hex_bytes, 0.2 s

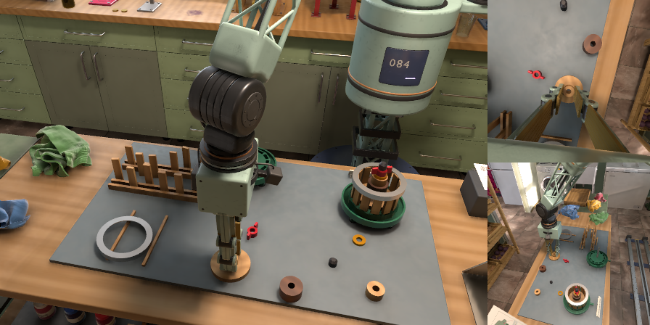R -20 637 516, 0 100 0, -17 0 -99, 28. Camera 687, 1 62 78, 100 -1 0

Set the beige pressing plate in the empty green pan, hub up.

7FF7FA792800800800E52
